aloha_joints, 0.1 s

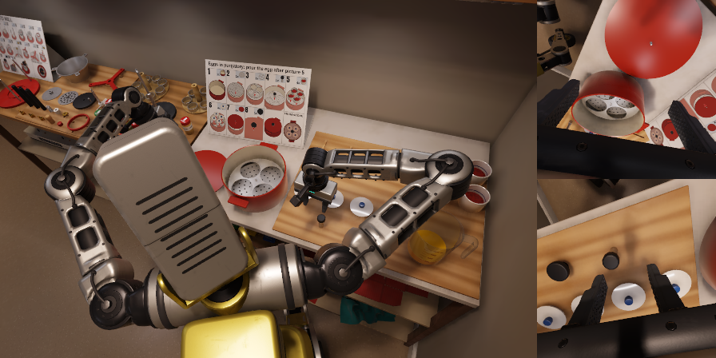R joints 119 64 -122 133 -85 77 -80, 321 -235 124, 0 0 -100, 58 82 0, 50. L joints 107 28 -105 55 124 -88 -74, 566 175 230, -6 -31 -95, 98 -18 0, 110. Torso joints 378. Base. Camera -163 -129 964, 59 2 -81, -12 -99 -12
[1.870, 0.491, -1.833, 0.963, 2.164, -1.542, -1.299, 1.00, 2.080, 1.115, -2.136, 2.321, -1.481, 1.347, -1.392, 0.46, 0.378, 0.000, 0.000, 0.000]

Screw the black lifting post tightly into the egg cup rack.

[1.870, 0.491, -1.833, 0.962, 2.164, -1.542, -1.300, 1.00, 2.083, 1.208, -2.158, 2.372, -1.518, 1.375, -1.475, 0.46, 0.378, 0.000, 0.000, 0.000]
